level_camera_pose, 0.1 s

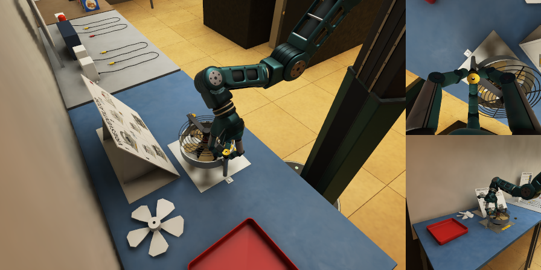R 51 584 481, 0 100 0, -70 0 72, 23, tips 0 -20 152, 17 10 152, -17 10 152. Base. Camera 717, -3 72 69, 100 4 0
R513646370500600500430500572023t500500500i500500500m500500500 B500500500

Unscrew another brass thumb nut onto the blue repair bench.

R513646370500600500469500595025t500499500i502501500m499501500
